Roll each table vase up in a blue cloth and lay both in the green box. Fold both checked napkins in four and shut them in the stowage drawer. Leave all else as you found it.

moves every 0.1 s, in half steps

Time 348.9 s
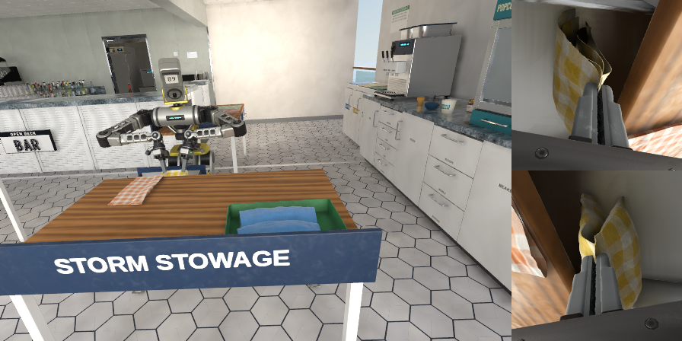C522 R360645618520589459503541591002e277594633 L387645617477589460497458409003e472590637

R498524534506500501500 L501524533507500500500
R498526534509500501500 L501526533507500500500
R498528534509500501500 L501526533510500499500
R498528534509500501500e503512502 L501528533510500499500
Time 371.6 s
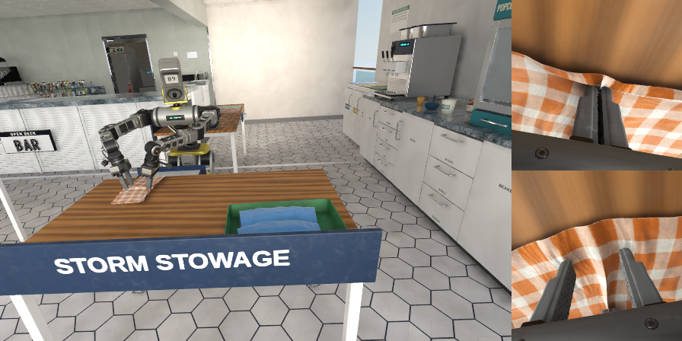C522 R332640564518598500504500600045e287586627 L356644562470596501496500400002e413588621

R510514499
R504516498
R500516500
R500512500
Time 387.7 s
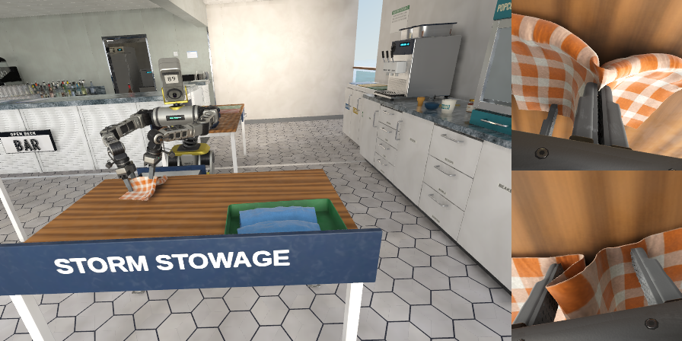C522 R335644566516599501493500600066e288588627 L363629562471596501496500400002e421581619

R501506510
R500506512500502500507
R498506511501504498500
R499506509
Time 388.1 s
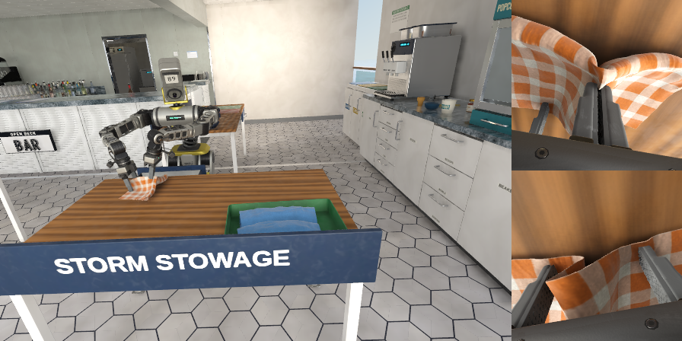C522 R335644568516599500495500600079e286588627 L363629562471596501496500400002e421581619

hold
hold
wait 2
R501500503
R502492501
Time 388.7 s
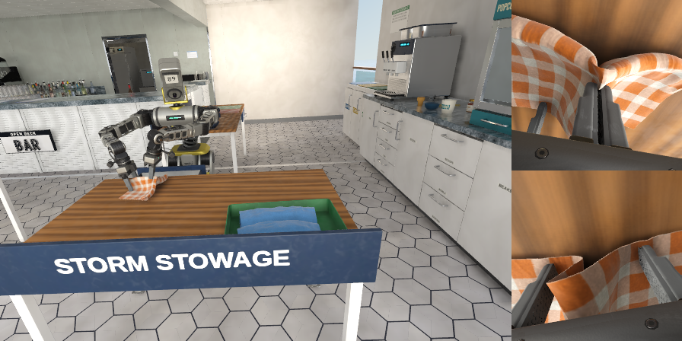C522 R335644569516599501496500600079e286588628 L363629562471596501496500400002e421581619

R505482496500502500500
R509474493500506500494
R517476494500508500500
R525480494500508500492
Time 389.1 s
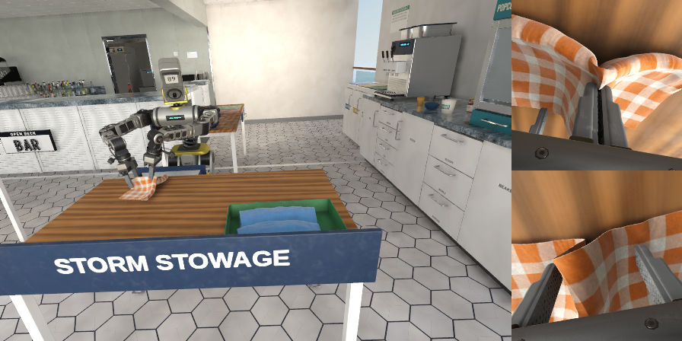C522 R338639568516599500500500600065e287586627 L363629562471596501496500400002e421581619

R526486495
R526490495500504500495
R519496495
R511500497500502500500
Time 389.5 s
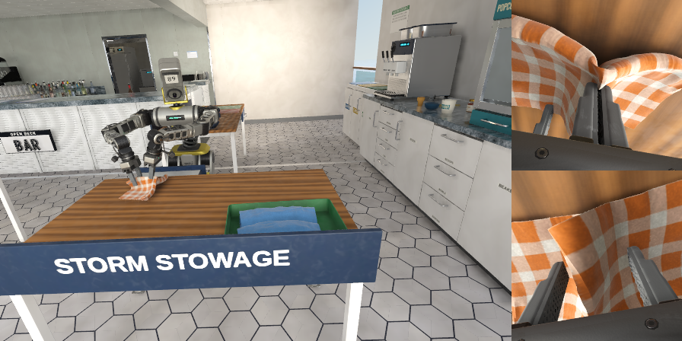C522 R343637567516599500503500600060e292585625 L363629562471596501496500400002e421581619

R505502499
R503502499
hold
hold
R499502502500500500492
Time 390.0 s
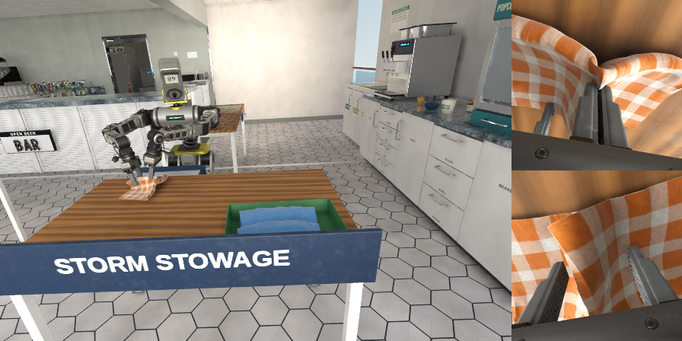C522 R344637566516599500503500600060e292585625 L363629562471596501496500400002e421581619

hold
R501502503
R501500503500500500492
hold
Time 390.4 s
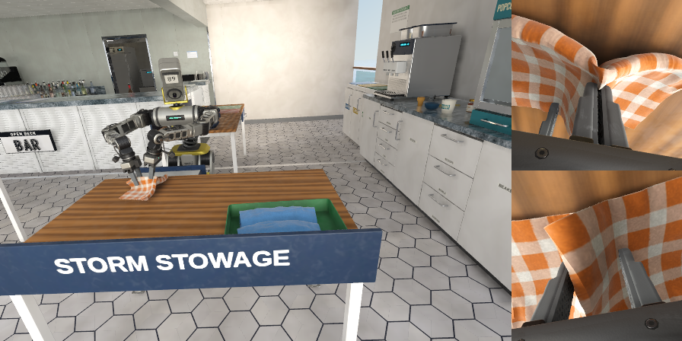C522 R344638567516599500503500600044e292585625 L363629562471596501496500400002e421581619

R500500500500502500492
R500500500
R500500500500500500492
hold
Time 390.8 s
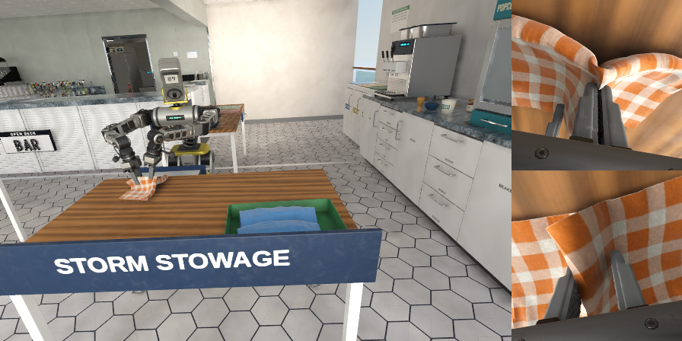C522 R344638567516599499504500600028e292585625 L363629562471596501496500400002e421581619

R500500500500500500492
hold
R499500497500500500492
hold
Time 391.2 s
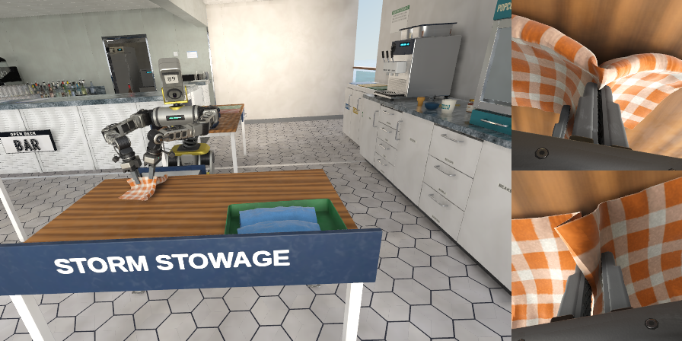C522 R344638567516599500504500600012e292585625 L363629562471596501496500400002e421581619

R499500497500500500495
hold
R500500500500500500497
hold
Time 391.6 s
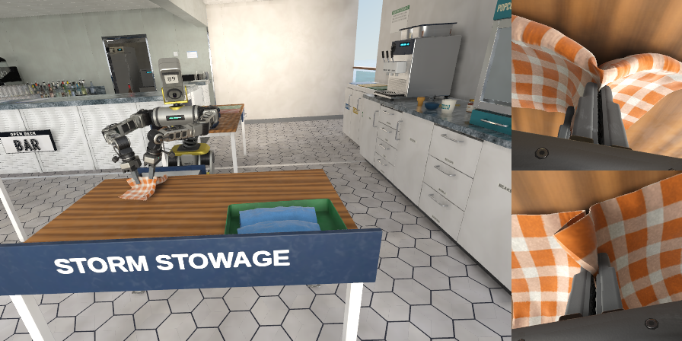C522 R343638566516599500504500600002e292585625 L363629562471596501496500400002e421581619

hold
R500494500 L499494502
R500488500 L499488502
R499480502 L501482503
